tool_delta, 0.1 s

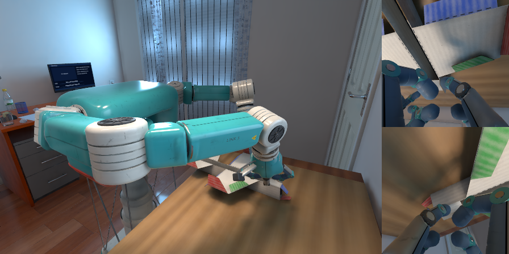R 205 339 466, 25 91 34, 26 -40 88, 5, tips 0 1 123, 20 0 91, 0 19 91, -19 0 91. L 200 315 600, 11 92 -37, 14 36 92, 6, tips 0 0 124, 20 0 91, 0 -20 91, -19 0 91. Base. Camera 1220, -1 34 94, 100 3 0

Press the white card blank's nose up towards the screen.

R463494525490498493500t500500500i500500500m500500500r500500500 L489469529500490486501i500500500m500499501r500500500 B500500500
